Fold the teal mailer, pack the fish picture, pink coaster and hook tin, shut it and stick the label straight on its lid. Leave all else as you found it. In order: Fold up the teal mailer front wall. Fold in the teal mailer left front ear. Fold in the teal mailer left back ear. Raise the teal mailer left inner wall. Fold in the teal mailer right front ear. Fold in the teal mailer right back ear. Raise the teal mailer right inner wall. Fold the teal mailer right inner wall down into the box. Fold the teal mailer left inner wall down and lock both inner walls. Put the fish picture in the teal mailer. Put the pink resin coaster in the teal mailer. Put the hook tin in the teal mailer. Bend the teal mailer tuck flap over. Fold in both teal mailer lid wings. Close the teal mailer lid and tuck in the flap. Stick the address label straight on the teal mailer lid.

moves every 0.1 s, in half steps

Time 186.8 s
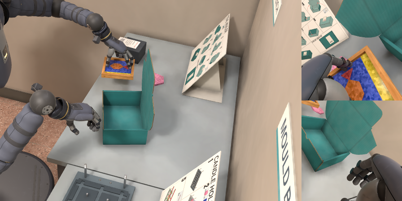C538 R468713485514598510579482559034t515522624i521571625m504571626r487571621l473574609e397730443 L487731608500600500400500503087t515496627i524394624m506394626r490459566l478461560e410698670

L500498443500538500500
L503498444500538500500
L506498444500538500500
L507498445500538500500
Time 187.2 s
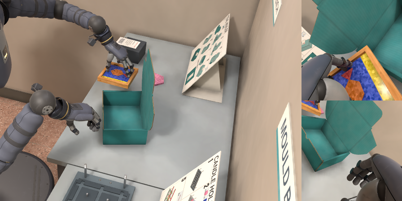C538 R468713485514598510579482559034t515522624i521571625m504571626r487571621l473574609e397730443 L488731596500600501405499531087t515496627i524394624m506394626r490459566l478461560e415698666

L509498444499538499500t503547478i505483491
L509498444499538499500
L507498445500538500500
L507498445500538500500m493468487
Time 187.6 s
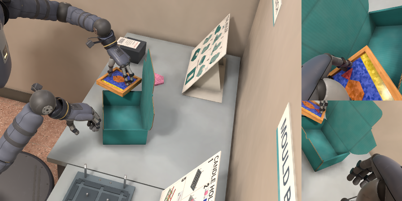C538 R468713485514598510579482559034t515522624i521571625m504571626r487571621l473574609e397730443 L490731584500600501418499557086t515496627i524394624m506394626r490459566l478461560e420698660

L509498444500538500500
L509498444499538499500
L509496444497538500500
L507496445499538501500
